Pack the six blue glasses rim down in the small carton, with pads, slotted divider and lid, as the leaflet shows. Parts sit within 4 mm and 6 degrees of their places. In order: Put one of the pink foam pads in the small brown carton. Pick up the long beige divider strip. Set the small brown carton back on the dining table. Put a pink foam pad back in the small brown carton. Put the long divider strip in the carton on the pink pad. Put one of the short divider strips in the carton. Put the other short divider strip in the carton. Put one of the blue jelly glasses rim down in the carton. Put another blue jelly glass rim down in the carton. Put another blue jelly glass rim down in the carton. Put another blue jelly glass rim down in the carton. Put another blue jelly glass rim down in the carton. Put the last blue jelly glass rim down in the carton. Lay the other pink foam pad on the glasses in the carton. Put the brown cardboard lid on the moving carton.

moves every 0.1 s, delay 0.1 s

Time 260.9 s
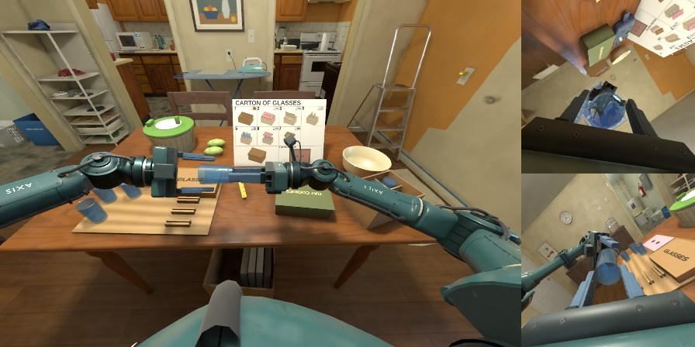C540 R485568333400501503503544590043e604577294 L472572336592527527501428569066e376549263 E491540

R531502504500500493500 L458506501501501508500
R536503507500500487500 L458510501501501513500
R539504509500499483500 L461512501501501517500
R539504510500499482500 L461513502501501519500
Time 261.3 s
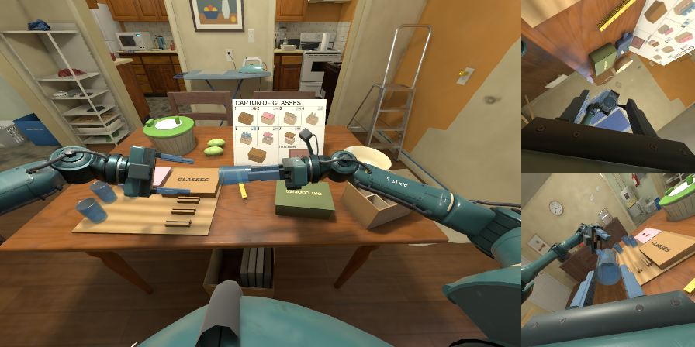C540 R498569335401515503509543590043e612570291 L456575337588539526512428568066e373546257 E491540

R539504510500500481500 L461513502502501519500
R540504510500500481500 L461514501502501519500
R540504510499500482500 L460513501501501518500
R540504510499500482500 L460513502501501518500
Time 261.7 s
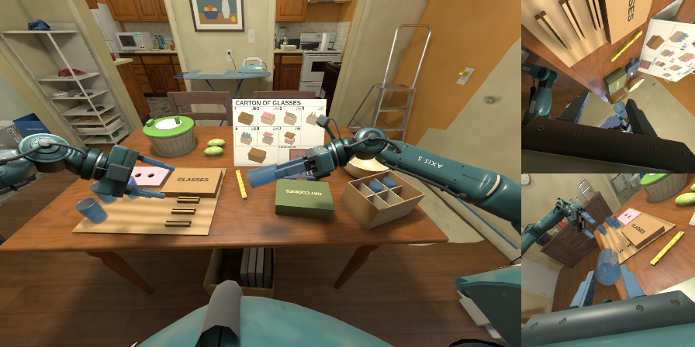C540 R517571340411545502522539589043e620555287 L437581337572564526535433566066e371541253 E491540

R540504510500500482500 L460512502501501519500
R540503510500500482500 L460512502501501519500
R541503510500500481500 L460512502502501519500e500491498
R541503510500499481500e502487500 L460512502502502519500
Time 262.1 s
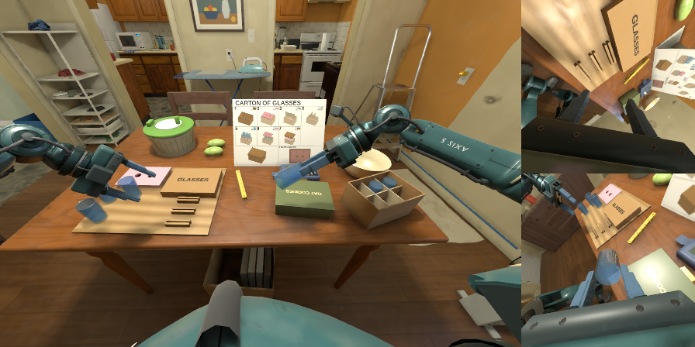C540 R533573343424564502531533589043e622551286 L422586338556579526551443564066e371539252 E491540

R541503510500499482500 L460511501501502518500
R541503510499500482500 L459511502501501518500
R542503510499500481500 L459511502502501519500
R542502510500500481500 L459510502502501519500
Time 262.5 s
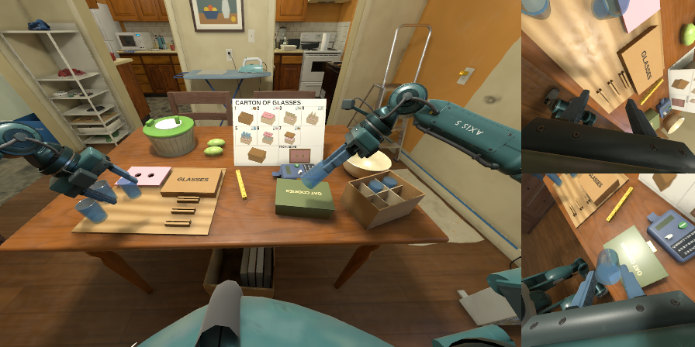C540 R551574347444583501539525589043e623546286 L404590339533590527567457561066e371536251 E491540

R541502510500499482500 L459510501502501518500
R541502510500499482500 L459510502502501518500
R542501510500499481500 L459510502501501519500
R542501510500500481500 L459509502501501519500
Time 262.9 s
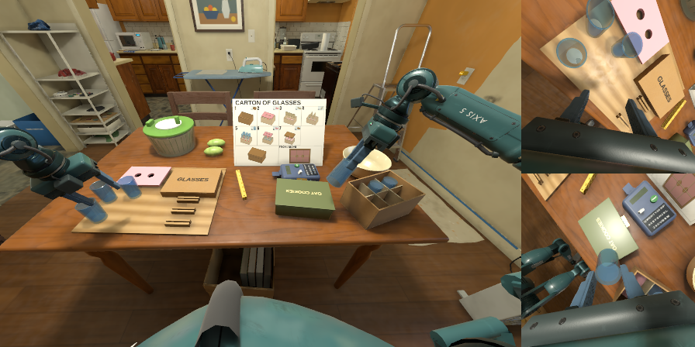C540 R569575351468595501543514589043e622543288 L387595340508595530577475559066e370536250 E491540

R541505510500500482500 L459509502502501519500e500498500
R539511509500499482500 L459509502502501518500e500498500
R530513507500499485500 L467506502501501515500
R516509504500500491500 L481503501501500509500
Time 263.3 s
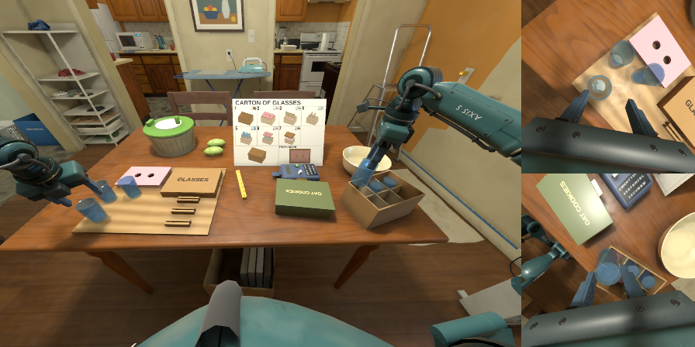C540 R586577355494600500546503589043e620542289 L369599341483593532582495557066e370536250 E491540

R505505501500500496500 L493501500501500504500
R501502500 L498501500
L499501500
hold
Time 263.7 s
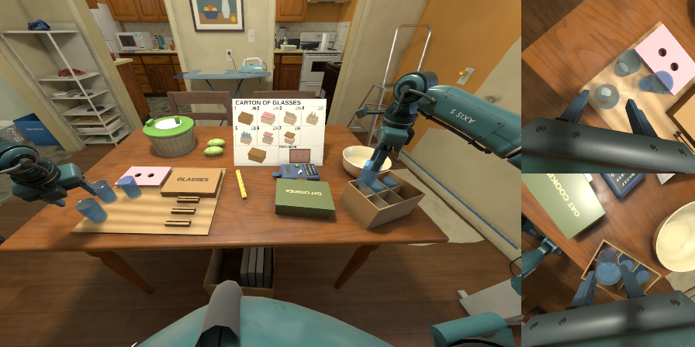C540 R589579355500600500546500589043e620542290 L366599341478592532583500557066e370536250 E491540

hold
hold
R500509500500500499500 L498510502
R500519500 L496521504
R500526500500499499500 L496524505
